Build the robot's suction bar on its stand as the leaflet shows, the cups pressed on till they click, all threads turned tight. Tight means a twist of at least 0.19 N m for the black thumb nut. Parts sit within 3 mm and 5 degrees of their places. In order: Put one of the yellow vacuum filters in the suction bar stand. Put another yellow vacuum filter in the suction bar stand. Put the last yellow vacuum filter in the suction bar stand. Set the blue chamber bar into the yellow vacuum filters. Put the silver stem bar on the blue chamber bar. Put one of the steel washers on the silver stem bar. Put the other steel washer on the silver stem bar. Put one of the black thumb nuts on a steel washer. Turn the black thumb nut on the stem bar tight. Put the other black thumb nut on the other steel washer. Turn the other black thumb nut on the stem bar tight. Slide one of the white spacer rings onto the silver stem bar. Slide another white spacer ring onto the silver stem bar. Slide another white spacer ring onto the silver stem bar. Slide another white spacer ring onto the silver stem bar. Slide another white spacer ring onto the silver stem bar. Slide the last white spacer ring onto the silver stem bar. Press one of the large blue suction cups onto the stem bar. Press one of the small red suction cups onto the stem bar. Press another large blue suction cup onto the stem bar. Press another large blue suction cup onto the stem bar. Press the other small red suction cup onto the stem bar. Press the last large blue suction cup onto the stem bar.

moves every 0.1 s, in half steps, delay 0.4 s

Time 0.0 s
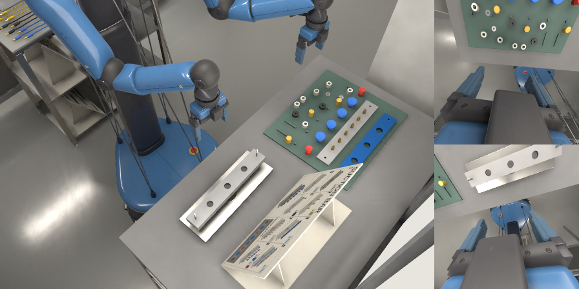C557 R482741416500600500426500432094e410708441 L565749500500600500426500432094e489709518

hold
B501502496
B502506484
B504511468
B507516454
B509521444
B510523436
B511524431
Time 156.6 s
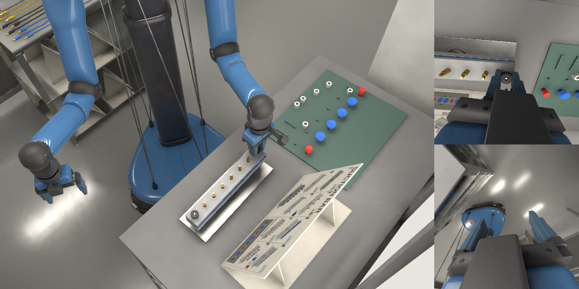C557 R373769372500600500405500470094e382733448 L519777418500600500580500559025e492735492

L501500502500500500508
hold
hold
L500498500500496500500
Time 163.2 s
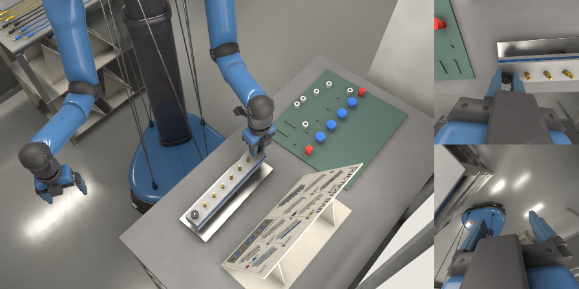C557 R373769372500600500405500470094e381733448 L519778418500600500413500450024e492735491

L500500504502604499500
L500500504502602499500
L500500504502602499500
L500500504502604499500
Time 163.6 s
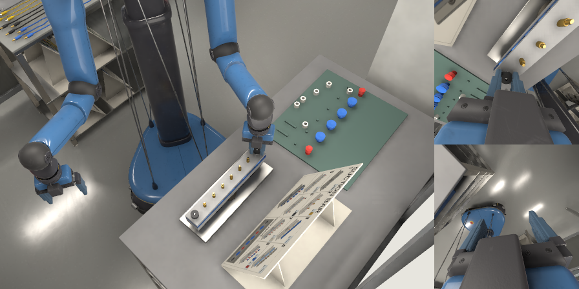C557 R373769372500600500405500470094e381733448 L519778418500600499403500526024e491735492

L502500504502604499500
L502500504500604500500
L502500504500602500500
L502500504500602500500
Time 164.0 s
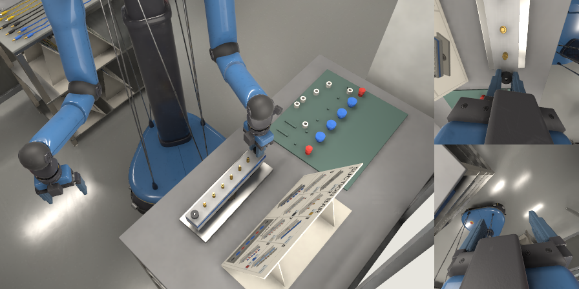C557 R373769372500600500405500470094e381733448 L518778418500600500450500587024e491735492

L502500504500604500500
L501500502500600500500
L501500502499582498500
L501500502499558498500
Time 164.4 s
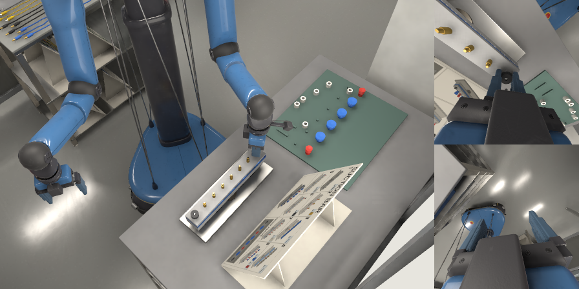C557 R373769372500600500405500470094e381733448 L518778418500600500535500594024e492735492

L501500502500532500500
hold
hold
hold
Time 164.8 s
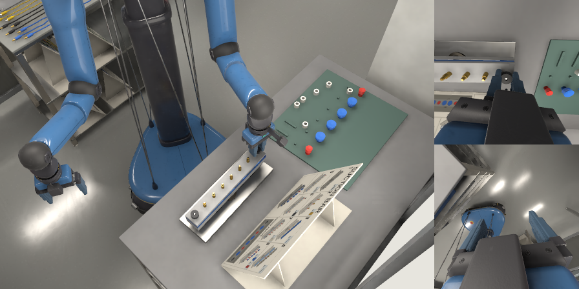C557 R373769372500600500405500470094e382733448 L519778418500600499583500556024e491735492

L501500502500500500510
L501500502500500500509
hold
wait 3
L500498500500488500500
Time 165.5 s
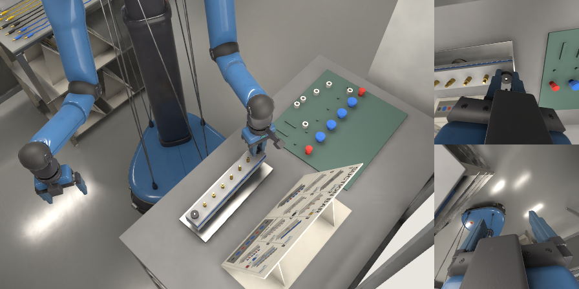C557 R373769372500600500405500470094e381733448 L519778418500600499586500552024e491735492

L499498498500466500500
L499500498500440500500
L500500500500416500500
L501500502500402500500
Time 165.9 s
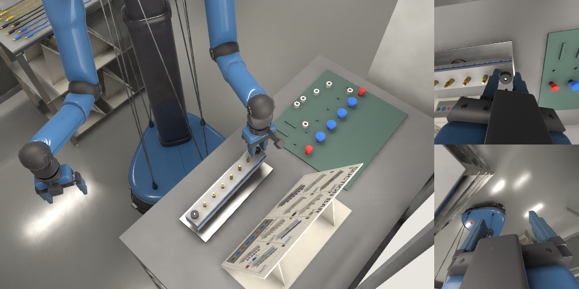C557 R373769372500600500405500470094e382733448 L519778418500600500585500553033e491735492

L500500500500398500500
L500498500500398500500
L500498500500398500500
L500500500500396500500
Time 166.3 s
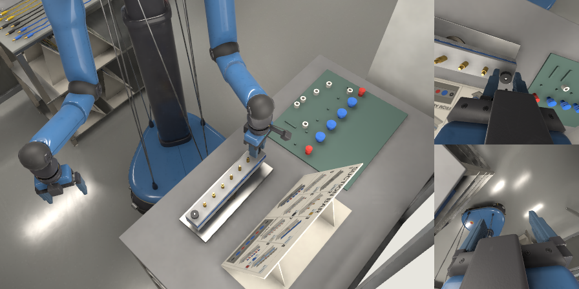C557 R373769372500600500405500470094e381733448 L519778418500600500548500588033e491735492

L500500500500396500500
L500500500500396500500
L500500500500396500500
L500500500500398500500
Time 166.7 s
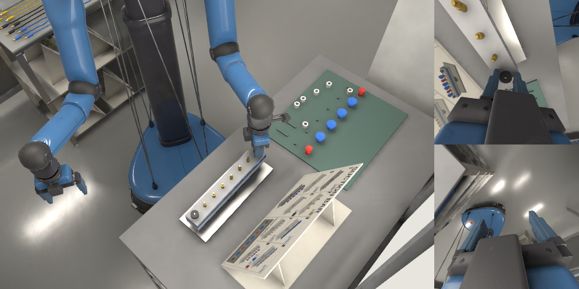C557 R373769372500600500405500470094e381733448 L519778418500600500463500593033e491735492

L500498500500398500500
L500498500501396502500
L500500500500396500500
L501500502500396500500
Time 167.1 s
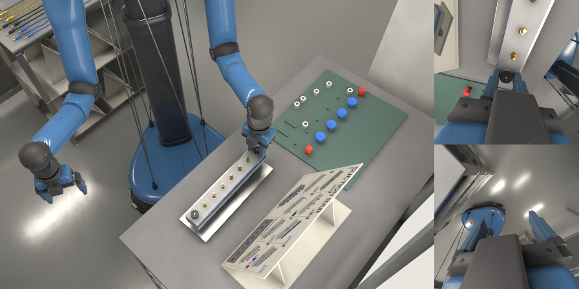C557 R373769372500600500405500470094e381733448 L519778418500600500412501548033e491735492

L499500503500398500500
L498500501500396500500
L500500500500396500500
L500498500500396500500
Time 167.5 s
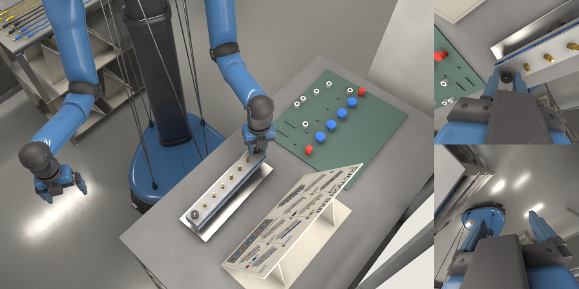C557 R373769372500600500405500470094e381733448 L519778418500600500404500472033e492735491

L500498500500396500500
L500500500500398500500
L500500500500398500500
L500500500500396500500
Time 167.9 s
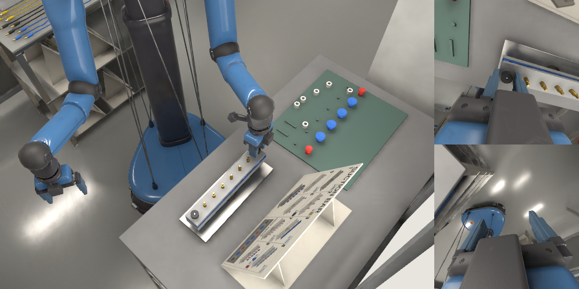C557 R373769372500600500405500470094e381733448 L519778418500600501461500408033e492735491

L500500500500396500500
L500500500499398498500
L500498500499398498500
L500498500500396500500
